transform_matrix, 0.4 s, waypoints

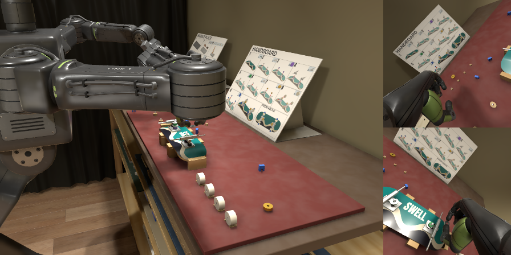R 413 -80 107, 0 0 -100, 100 0 0, 3, tips 17 33 107, 19 59 108, 6 44 64, -10 42 57, -22 41 52. L 470 305 131, 0 0 -100, -94 33 0, 16, tips 17 -25 106, 17 -69 108, 6 -43 74, -10 -40 66, -21 -39 60. Base. Camera 136 -851 425, 31 88 -36, 94 -34 -1
right matrix: -0.002 1.000 -0.002 0.413 1.000 0.002 0.002 -0.080 0.002 -0.002 -1.000 0.107; gripper: 0.003; thumb: 0.017 0.033 0.107; index: 0.019 0.059 0.108; middle: 0.006 0.044 0.064; ring: -0.010 0.042 0.057; little: -0.022 0.041 0.052
left matrix: -0.331 -0.944 0.003 0.470 -0.944 0.331 -0.003 0.305 0.002 -0.004 -1.000 0.131; gripper: 0.016; thumb: 0.017 -0.025 0.106; index: 0.017 -0.069 0.108; middle: 0.006 -0.043 0.074; ring: -0.010 -0.040 0.066; little: -0.021 -0.039 0.060
base: 0.000 0.000 0.000

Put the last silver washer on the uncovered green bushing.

right matrix: -0.003 1.000 -0.007 0.398 1.000 0.003 0.003 -0.047 0.003 -0.007 -1.000 0.096; gripper: 0.000; thumb: 0.018 0.036 0.104; index: 0.019 0.055 0.106; little: -0.021 0.041 0.052
left matrix: -0.331 -0.944 0.002 0.470 -0.944 0.331 -0.004 0.305 0.003 -0.003 -1.000 0.131; index: 0.016 -0.069 0.108
